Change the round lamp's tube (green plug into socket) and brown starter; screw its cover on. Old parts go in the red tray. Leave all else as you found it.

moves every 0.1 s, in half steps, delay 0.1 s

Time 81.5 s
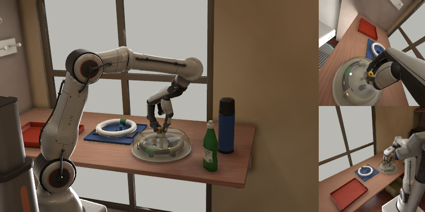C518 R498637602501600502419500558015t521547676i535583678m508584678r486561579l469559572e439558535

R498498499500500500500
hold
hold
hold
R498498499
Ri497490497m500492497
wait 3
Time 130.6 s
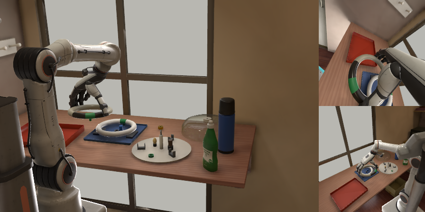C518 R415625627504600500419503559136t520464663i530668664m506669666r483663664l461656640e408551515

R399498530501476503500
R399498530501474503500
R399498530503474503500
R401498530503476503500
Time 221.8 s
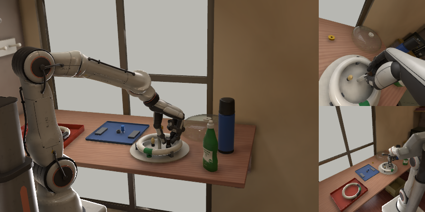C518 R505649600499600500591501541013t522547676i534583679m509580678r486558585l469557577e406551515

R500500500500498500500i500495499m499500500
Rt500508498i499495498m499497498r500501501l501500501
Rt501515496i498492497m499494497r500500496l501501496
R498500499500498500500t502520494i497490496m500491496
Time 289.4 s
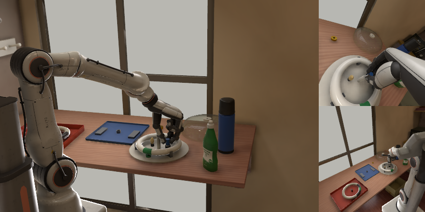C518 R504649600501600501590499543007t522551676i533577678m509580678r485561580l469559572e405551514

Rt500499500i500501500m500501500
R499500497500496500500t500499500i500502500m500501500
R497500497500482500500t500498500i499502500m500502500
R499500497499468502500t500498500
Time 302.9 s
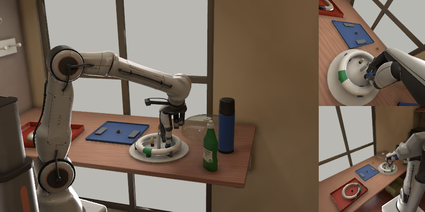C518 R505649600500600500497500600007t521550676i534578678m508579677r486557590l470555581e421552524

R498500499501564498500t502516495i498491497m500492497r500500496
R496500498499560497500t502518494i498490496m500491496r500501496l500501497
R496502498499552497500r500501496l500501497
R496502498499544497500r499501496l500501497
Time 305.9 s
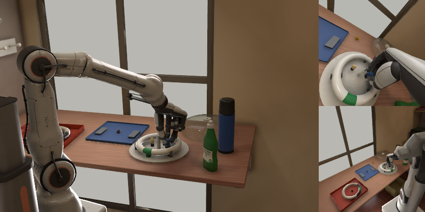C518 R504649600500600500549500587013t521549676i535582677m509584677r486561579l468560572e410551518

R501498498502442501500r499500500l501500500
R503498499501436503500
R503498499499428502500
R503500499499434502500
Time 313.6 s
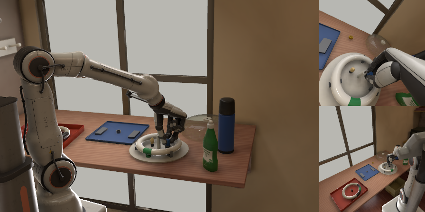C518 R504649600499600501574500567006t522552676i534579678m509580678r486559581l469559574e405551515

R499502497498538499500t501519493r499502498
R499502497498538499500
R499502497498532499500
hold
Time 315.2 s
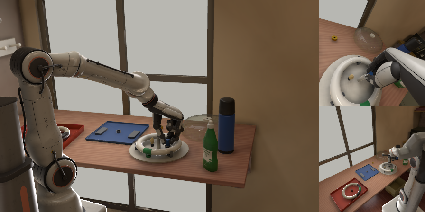C518 R504649600500600501590499544006t522552676i534579678m509580678r485560579l469559572e405551514

Rt500499500i500501500m500501500
R499500497499496502500t500499500
R499500497500482500500t500498500i500501500m500502500
R499500497500468500500t500498500i500502500m500502500r499500500l501500500
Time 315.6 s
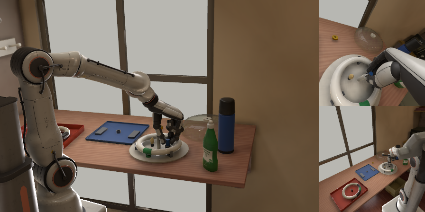C518 R504649600500600500587500549011t522550677i534581678m509582678r486560579l468559572e405551514

R499500497500462500500t500497500i500503500m500503500
R500500500502462501500t500499499i500502499
R500500500502462501500m500502499
R500498500502460501500m500501500
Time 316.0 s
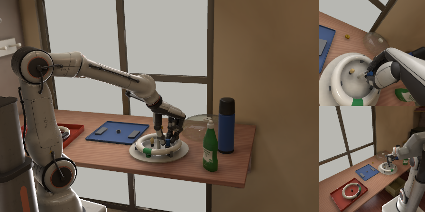C518 R504649600500600500570500571015t522548676i534584677m509585678r486560579l468559572e405551515

R500498500502460501500t499500501i500501501r500500504l502498503
R502498501502460501500r500500505l502497504
R503498499501456503500r500499504l502497505
R501498498501448503500r500498508l500499506
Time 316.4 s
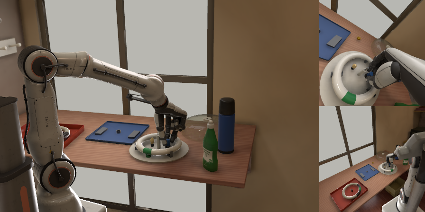C518 R504649599501600499545501589016t522548677i534585678m509586678r486560584l470556576e410551519

R500496500504442502500i499501500r500498507
R502496501504436502500r500499506l501499504
R503498499501426503500r500500503l501500502
R503500499501434503500r500500503l501500503
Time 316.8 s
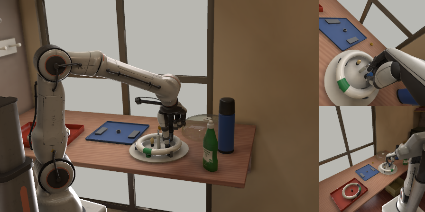C518 R505649599501600500498500600016t521548677i533586678m509586678r486558592l470555582e421552524

R500500500501462503500
Rr500499501
hold
hold
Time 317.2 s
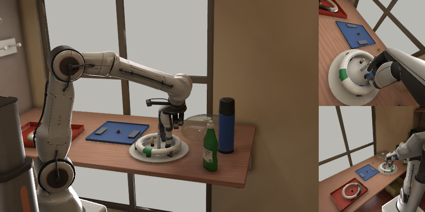C518 R505649599501600500481500598017t521548677i533586678m509586678r486557594l470555584e427553526

Rt500506500i500494500m500494500
hold
R500498500500502500500t500501499i500493499m500494499
Ri500493499m500499499
Rt500507498i500497499m500496498
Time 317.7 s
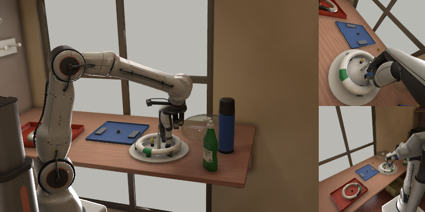C518 R505649600500600500482500598010t522549677i534580678m509582679r486557594l470555584e427553526

R499500497500506500500t501516496i499496498m500494497r500501497l500501498
R499500497500524500500t501520495i498495498m499492497r500500496l501500496
R498498499500544500500t501518495i498494498r500500496l501501496
R497500501498554499500i498493498m499491497r500500496l501501496
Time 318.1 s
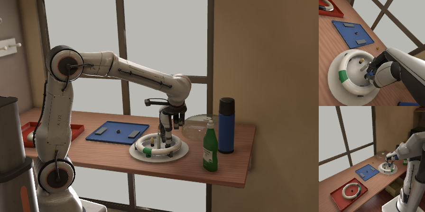C518 R505649599500600500494500600007t522552677i534579678m509581678r486557591l470556581e422552524

R497500501499556497500t502519494i498491497m500491496r500500496l501501497
R498500499501558498500t502521493i498490496m500490495r500501496l500501497
R498502499501556498500t502522492m500490495r500501496l500501497
R498502499499552497500r500501496l500501497
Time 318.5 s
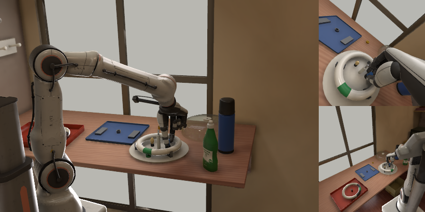C518 R504649599499600501537500593006t521552677i533579678m509581678r486558586l470557577e411551519

R498502499499546497500r499501496l500501497
R498502499498544499500
R498502499498540499500t502521493r499501497l500501498
R498502499498538499500
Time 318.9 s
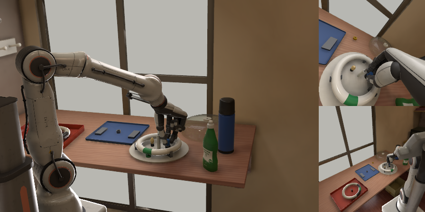C518 R504649600499600501566500575006t522552677i534579678m509581678r486558581l469559574e406551516

R498502499498538499500m499489495r500502498
R498502499498538499500
R501502498498538499500
R501502498498532499500
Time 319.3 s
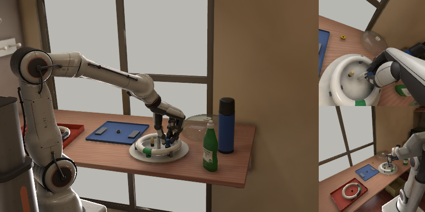C518 R504649600500600502585500553006t522553677i534579678m509581678r486560580l469559572e404551514

hold
R501502498498504499500
hold
hold
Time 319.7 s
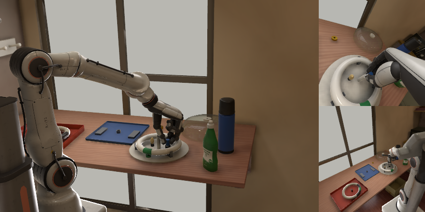C518 R504649600500600502590499543006t522552677i534579678m509581678r486560579l469559572e404551514

R500500500500500500500
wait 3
R501500498t501514496i499493498m500493497
Rt500503499i500498499m500498499
R501500498497498501500t500499500i500501500m500501500
R498500499497496501500t500499500i499502500m500501500
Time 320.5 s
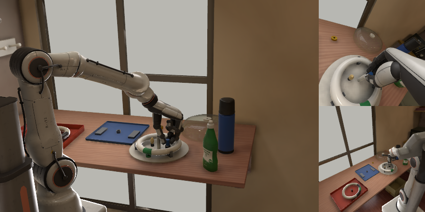C518 R504649600500600501590499544008t522551677i534579678m509582678r486560579l469559572e405551514

R498500499500484500500t500499500i499502500m500502500
R499500497500468500500t500498500i500502500m500502500
R499500497502462501500t500496500i500503500m500504500
R500500500502462501500i500503500m500504500
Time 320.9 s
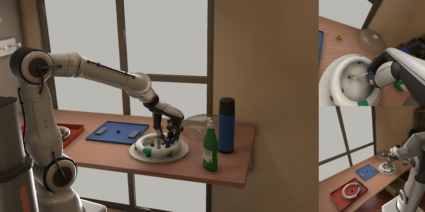C518 R504649600500600500582500558013t522549677i534583678m509584678r486560579l469559572e404551514

R500498500502462501500t500498500r501500500l499500500
R500498500502460501500m500499500r501499502l500499502
R500498500502460501500t500501500r501496504l500499502
R500498500502460501500r499498508l502497507
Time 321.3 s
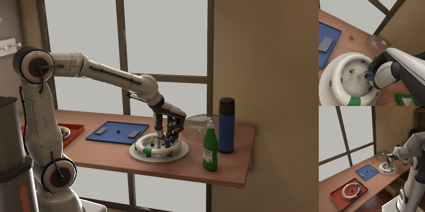C518 R504649600500600500561500579018t522547677i534585678m509587678r487559581l468559573e407551517

R501498498501458503500l501499504
R501498498501450503500r499500505l502497505
R502498501502442501500r500500503l501498504
R502498501502436501500r500500503
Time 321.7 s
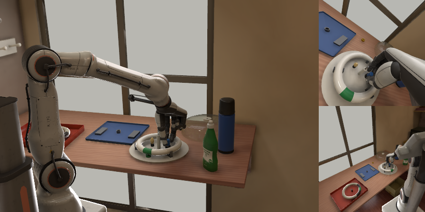C518 R504649600501600500530500595017t522547677i534585678m509586678r486557588l470555580e414551521

R501498498501428503500r500500503l500500502
R501498498501432503500r500500503l500500502
R503500499500462504500r500500503
Rl500501502
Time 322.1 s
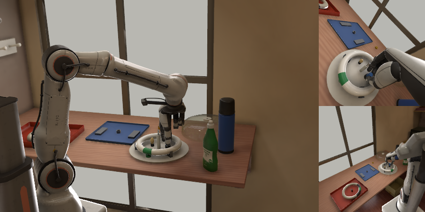C518 R505649600501600501483499599017t522547677i534585678m509586678r486557592l470555583e426553526

R498500499499500502500
hold
hold
Rt500506500i500495500m500495500
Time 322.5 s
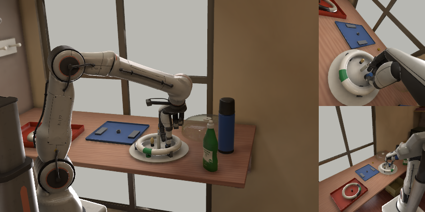C518 R505649600500600500482500598017t522547677i534585678m509586678r486557594l469556585e427553526

Rm500494500
Rt500501500i500494500m500494500
R498500499500502500500t500500499i500494500m500499500
Ri500494500
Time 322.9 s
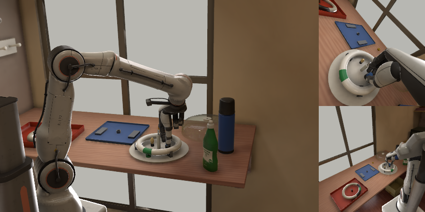C518 R505649600500600500482500598010t521548677i534579679m509581679r486557594l469556585e426553526

R498500499500506500500t500507498i500498499m500496498
R498500499500524500500t501514497i499497498m500493497r500500497l501500497
R498500499498542499500t502518495i498495497m499491496r500500496l501501496
R498500499498554499500t502518495i498494497r500500496
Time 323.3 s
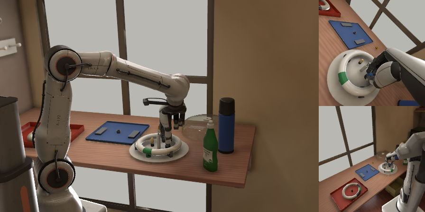C518 R504649600500600500499500600007t521550677i534577678m509581678r486557591l470556582e422552524

R498500499501556498500t502519494i498492497m499490496r500500496l501501496
R496500498501558498500t502520494i498491497m500489496r500500496
R496500498499558497500t502521493m500489495r500500496l501501497
R497500501499552497500r500501496l500501497
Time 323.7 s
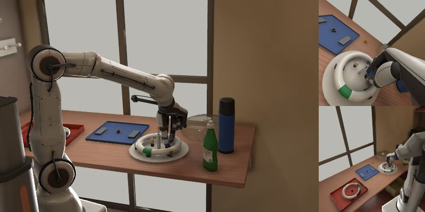C518 R504649600499600500541500591006t522552677i534578678m509581679r486557586l470557578e411551519

R498502499499546497500i498490496r500501496l500501497
R496502498498544499500
R496502498498542499500m499488495r499501496l500501497
R498502499498540499500
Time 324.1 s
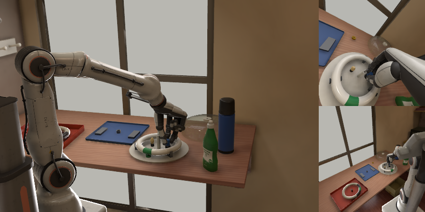C518 R504649600499600501569500572006t522552677i534577678m509581678r486558582l470558574e406551516

R498502499499538497500
R498502499498538499500r500502499l500501499
R498502499498538499500
R499502497498530499500
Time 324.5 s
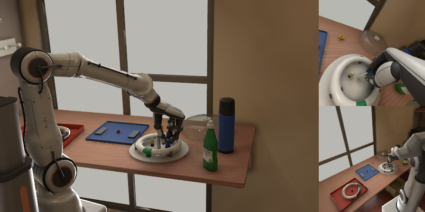C518 R504649600500600501587500550006t522552677i534577678m509581678r486560580l469560572e405551514

R499502497498516499500r499502499
hold
hold
Rt501516495i498492497m499490496
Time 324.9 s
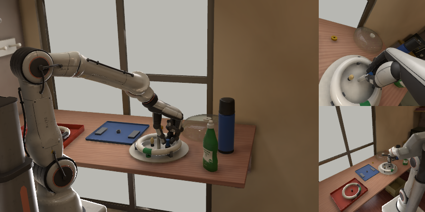C518 R504649600500600501590500543006t522552677i534577678m509581678r485561579l469560572e405551514

R499500497500498500500t500506498i499497499m500496498
Rt500499500i500501500m500501500r500499500
R499500497499496502500t500499500i500501500
R499500497499482502500t500498500i500502500m500502500
R498500499500470500500t500498500i500502500m500502500r500501500
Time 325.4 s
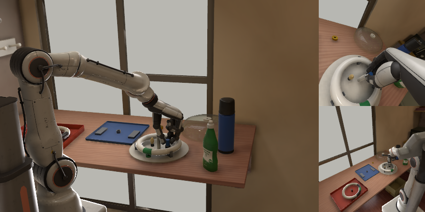C518 R504649600500600500589500547010t522550677i535580678m509583679r486560580l469560572e405551514

R498500499500462500500t500496500i500503500m500504500
R498500499502462501500t500498500i500503500m500504500
R501500498502462501500i500503499m500503500
R501498498502460501500i500501500m500501500
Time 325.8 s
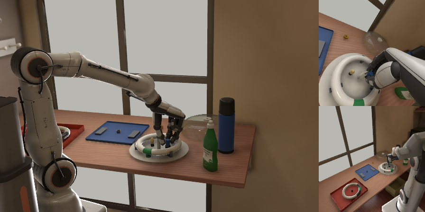C518 R504649600500600500573500569017t522547677i535583678m509587678r486561580l469560572e405551515

R500498500502460501500i499502500m500499500r500499502l501497504
R500498500502460501500r500497509l500498504
R502498501501456503500t499500500r500498506l500499506
R503498499501448503500l500499503
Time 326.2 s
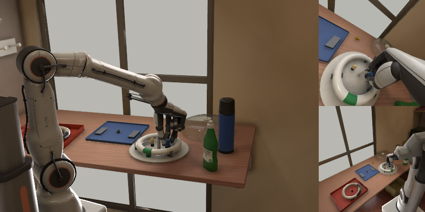C518 R504649600501600500548500587017t522547677i534585678m509586678r486558585l469558576e410551518

R503498499502444501500r500500503l502497505
R501498498502438501500l502497505
R500498500501428503500r500500503l501499505
R503500499501432503500r500500503
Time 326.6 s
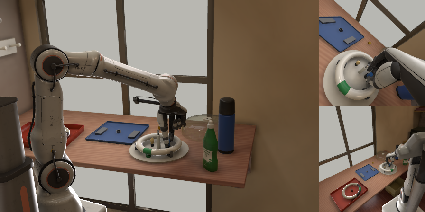C518 R504649600501600500505500600018t521547677i534585678m509586678r486558589l470555582e421552524

R503500499501462503500r500500503
hold
Rr500499502
hold
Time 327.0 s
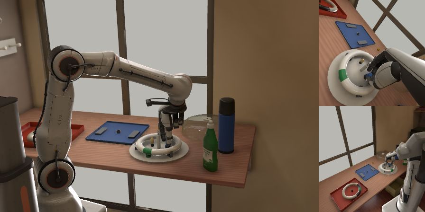C518 R505649600501600501481499598018t521547677i534585678m509586678r486558593l470555584e427553526

Rt500506499i500496500m500494499
R498500499
Rt500501500i500495500m500494500
R498500499500502500500i500495500m500499500
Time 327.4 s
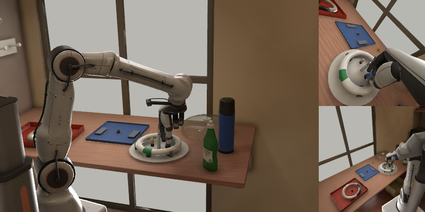C518 R505649600500600501481499598011t521549677i534581678m509581678r486557594l470555584e427553526

Ri500495500m500501500
Ri500495500
R498500499498510499500t501504499i500499499m500498499
R498500499498530499500t501511497i499497498m500495498r500500497l501501498
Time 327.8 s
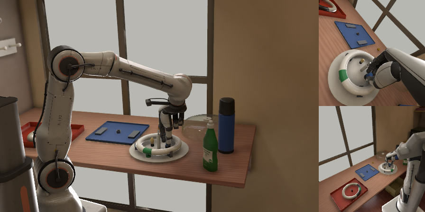C518 R505649600500600500485500599010t521548677i534577678m509581678r486557594l470555584e426553526

R498500499500546500500t502514496i498495498m500493498r500500496l501501496
R498500499500556500500t502515496i498494498m500493497r500500496
R496500498500558500500t502516495i498493497m500492497r500500496l501501496
R496500498501558498500t502517494i498491496m499491496r500500496l501501497
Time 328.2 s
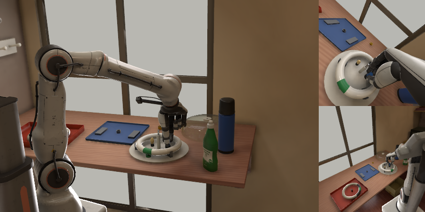C518 R504649600499600500523500597007t521551676i533578678m509580678r486557589l470556580e416551522

R496500498501556498500t502519494m499490496r500501496l501501497
R496500500499550497500r500501496l500501497
R496500498498546499500r500501496l500500497
R496502498498544499500r499501496l500501497
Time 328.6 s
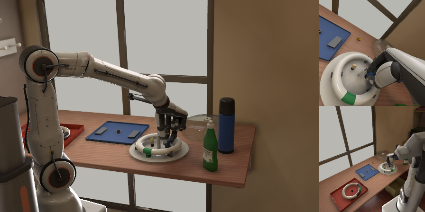C518 R504649600499600501559500581006t521552676i533578678m509581678r486558584l470558576e407551517

R498502499498540499500
R498502499499538497500t502517494r499501497l500501498
R496502498499538497500
R496502498498540499500i498490497r500502498l500501499
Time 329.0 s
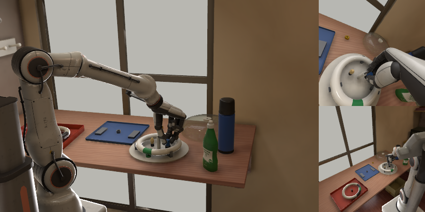C518 R504649600500600501580499560006t521552676i533578678m509581678r486559580l469559573e404551514

R498502499497538501500
R498502499498526499500
R498502499498512499500
hold
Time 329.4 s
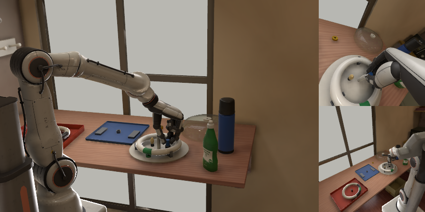C518 R504649600500600501590499544006t521551676i534578678m509580678r486560579l469560572e405551514

hold
Rt501516495i498492497m500491496r500501500
R499500497500498500500t500507498i499496499m500496498
Rt500499500i500501500m499500500r500499500
R499502497499496502500t500499500m500501500r500499500
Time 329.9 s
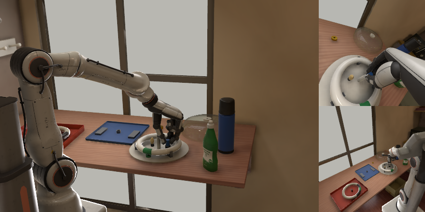C518 R504649600500600501590499544007t521551676i534578678m509581678r486561580l469560572e404551514

R499502497499484502500t500498500i500501500m500502500
R497502497499470502500t500498500i500502500m500502500
R499500497500462500500t500497500i500503500m500503500
R498500499502462501500t500499500
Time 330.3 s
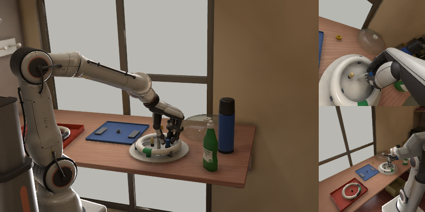C518 R504649600500600500582500557013t521548676i534582679m508583678r486560580l469560573e404551514

R500500500502460501500t500501500i499501499m500502500
R500498500502460501500t500501500
R500498500502460501500
R500498500502460501500
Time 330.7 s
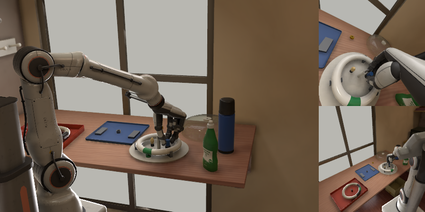C518 R504649600500600500562500579015t521548676i533583678m508586678r486560580l469560573e407551517

R502498501502456501500
R503498499502448501500i501502501r500499502l500499502
R501498498502442501500r500499505l501497504
R501498498501436503500i500502500r500499505l501497508
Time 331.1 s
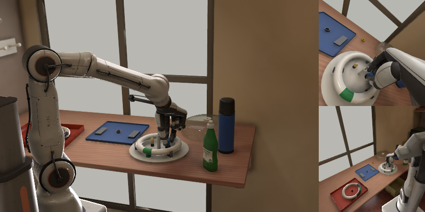C518 R504649600501600500530500595015t521548676i534584678m508586678r486559581l469559574e414551521

R503498499499428502500t500499500r500499509l500499505
R503500499499434502500l500499503
R501500498501462503500r500499506l501500502
Rl501500502
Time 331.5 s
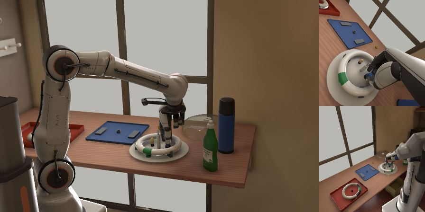C518 R504649600501600500483500599017t521547676i533585678m508586678r486558591l469556580e426553526

Rl501500502
Rl500500502
R500500500t500504500i500497500m501495500r500500501l500499503
Ri500496500
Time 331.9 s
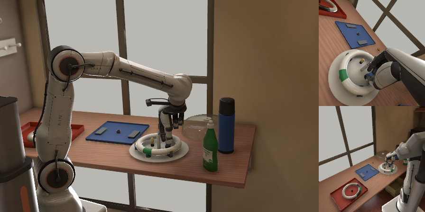C518 R504649600500600501482500598017t521547676i533585678m508586678r486557593l470556583e427553526

Rt500504500i500496500m500494500
Rt500499500i500496500m500499500
R498500499500502500500i500496500
Ri500496500
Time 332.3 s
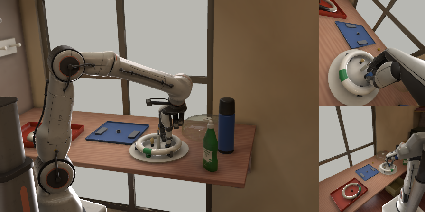C518 R505649600500600500482500598011t521548677i533580678m509582679r486557593l469555585e427553526

R498500499500510500500i500495500
R498500499500530500500t500507498i500498499m499496498l501500499
R499500497500546500500t501515496i499496498m499492497r499500496l501501496
R499500497498556499500t502522493i498493496m499489495
